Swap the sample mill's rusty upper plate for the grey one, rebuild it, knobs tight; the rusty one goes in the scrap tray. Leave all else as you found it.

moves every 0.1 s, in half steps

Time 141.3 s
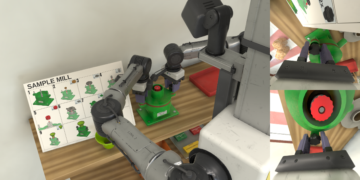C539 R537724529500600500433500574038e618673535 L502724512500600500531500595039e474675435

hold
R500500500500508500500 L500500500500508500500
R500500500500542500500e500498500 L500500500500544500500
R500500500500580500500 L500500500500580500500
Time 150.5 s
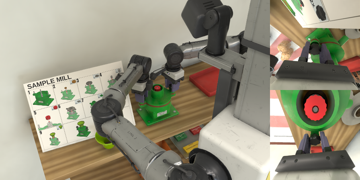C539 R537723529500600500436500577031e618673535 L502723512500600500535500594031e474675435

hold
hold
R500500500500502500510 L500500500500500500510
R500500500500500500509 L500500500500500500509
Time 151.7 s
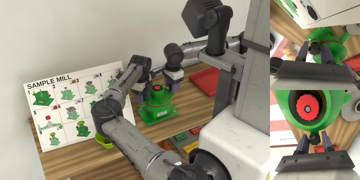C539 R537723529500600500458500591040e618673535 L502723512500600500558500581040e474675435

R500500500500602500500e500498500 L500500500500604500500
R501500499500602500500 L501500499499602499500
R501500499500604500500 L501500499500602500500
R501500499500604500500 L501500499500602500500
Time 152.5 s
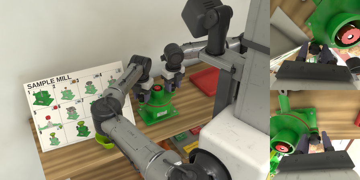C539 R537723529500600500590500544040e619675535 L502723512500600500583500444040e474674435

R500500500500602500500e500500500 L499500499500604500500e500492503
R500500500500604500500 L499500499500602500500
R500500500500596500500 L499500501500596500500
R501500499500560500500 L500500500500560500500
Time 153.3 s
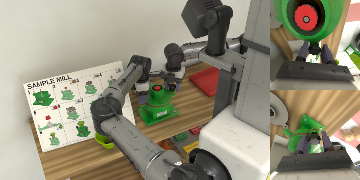C539 R537723529500600500593500462040e619676535 L502723512500600500513500401040e474673435

R500500500
R500500500500500500500 L500500500500500500500
hold
hold
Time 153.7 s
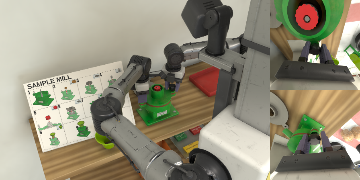C539 R537723529500600500593500462032e619676535 L502723512500600500513500401031e474673435

hold
R500500500500492500500 L500500500500494500500
R500500500500458500500 L500500500500458500500
R500500500500420500500e500492500 L501498501500418500500e499496499
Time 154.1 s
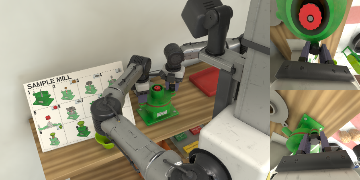C539 R537723529500600500597500475031e619676535 L502723512500600500526500403031e474673435

R500500500500400500500 L501498501500400500500
R500500500500398500500 L501498501500398500500
R500500500500398500500 L501498501500398500500
R500500500500396500500 L501498501500396500500e501498501
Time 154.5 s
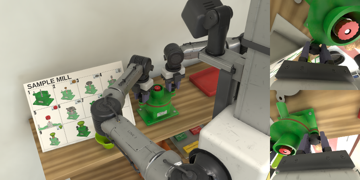C539 R537723529500600500588500547031e619675535 L502723512500600500585500447031e474674435

R500500500500396500500 L501498501500396500500
R500500500500398500500e499488501 L500498503500398500500
R500500500500396500500 L500498503500398500500
R500500500500396500500 L499498501500396500500e500500500
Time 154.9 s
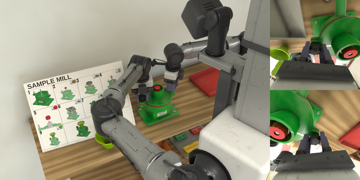C539 R537723529500600500530500595031e619673535 L502723512500600500598500521031e474675435

R500500500500398500500 L499498501500396500500
R500500500500398500500 L499498501500398500500
R500500500500396500500 L499498501500398500500e501502501
R500500500500404500500 L499500501500404500500
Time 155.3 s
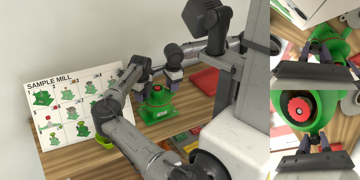C539 R537723529500600500455500589031e618673535 L502723512500600500555500583031e474675435

R500500500500440500500 L499500501500440500500
L499500501500478500500
L499500501500496500500
hold
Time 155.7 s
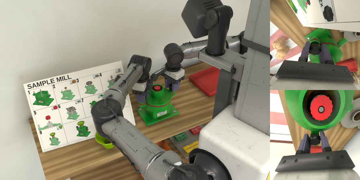C539 R537723529500600500433500574031e618673535 L502723512500600500531500595031e474675435

R500500500500500500510 L499500501500500500510
R500500500500500500509 L499500501500500500509
hold
hold
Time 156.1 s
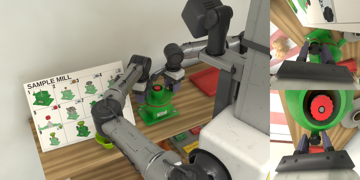C539 R537723529500600500433500574040e618673535 L502723512500600500530500595040e474675435

L500500500
hold
R500500500500506500500 L500500497500508500500
R500500500500542500500 L500500500500544500500
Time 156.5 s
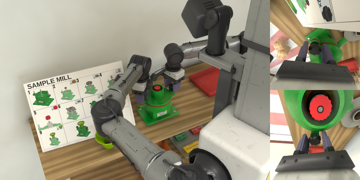C539 R537723529500600500437500578040e618673535 L502723512500600500536500593040e474675435

R500500500500582500500 L500500500500582500500e499494499
R501500501499600499500 L501500499500600500500
R500500500499602499500e500500500 L500500500500602500500
R500500500500602500500 L500500500500602500500
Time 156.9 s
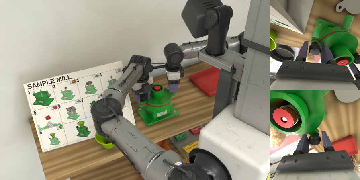C539 R537723529500600500505500600040e618674535 L502723512500600500589500545040e474675435

R500500500501602501500 L501500499500602500500
R501500499500604500500e503500500 L501500499500602500500e500492503
R501500499500604500500 L500500500500604500500
R500498500500602500500 L500498500500604500500
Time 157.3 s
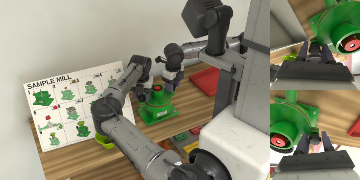C539 R537723529500600500573500568040e619674535 L502723512500600500595500470040e474673435

R500500500500602500500 L499500499500604500500
R501500499500602500500 L499500499500602500500e497492497
R501500499500604500500e500500500 L500502500500602500500
R500500500500604500500 L500500500500602500500
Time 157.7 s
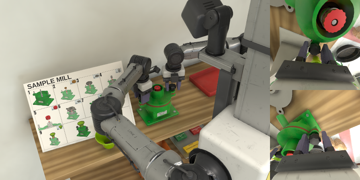C539 R537723529500600500600500498040e619675535 L502723512500600500548500412040e474673435

R500500500500596500500 L500500500500596500500
R500500500500560500500 L500498500501562501500
L500500500
R500500500500502500500 L500500500500502500500
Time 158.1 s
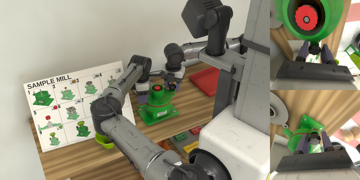C539 R537723529500600500593500463040e619676535 L502723512500600500513500401040e474673435

hold
R500500500500500500460 L500500500500500500460
hold
hold
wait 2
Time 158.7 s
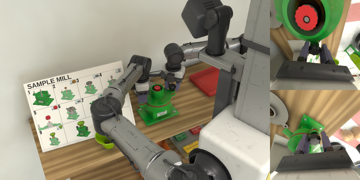C539 R537723529500600500593500462033e619676535 L502723512500600500513500401032e474673435

hold
R500500500500494500500 L500500500500492500500
R500500500500458500500 L500498500500456500500
R500500500500418500500e500492500 L500498500500420500500e499500499
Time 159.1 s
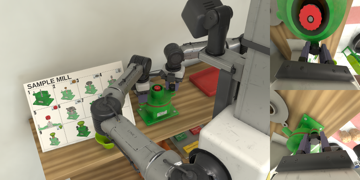C539 R537723529500600500595500467031e619676535 L502723512500600500519500402031e474673435

R500500500500400500500 L500498500500402500500
R500500500500398500500 L500498500500398500500e500498500
R500500500500396500500 L500498500500396500500
R500500500500396500500e500494500 L500498500500396500500
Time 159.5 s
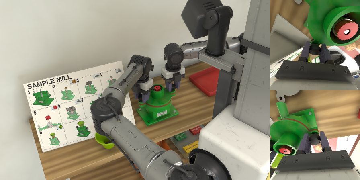C539 R537723529500600500588500548031e619675535 L502723512500600500585500447031e474673435

R500500500500398500500 L500498500500396500500
R500500500500398500500 L500498500500398500500
R500500500500396500500 L500498500500398500500e499498499
R500500500500396500500e499490501 L500498500500396500500
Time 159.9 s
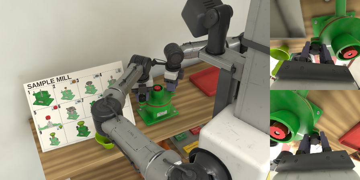C539 R537723529500600500530500595031e619674535 L502723512500600500598500521031e474674435

R500500500500398500500 L500498500500396500500
R500500500500398500500 L500498500500398500500
R500500500500396500500 L500498500500398500500
R500500500500404500500 L500498500500404500500e500498500
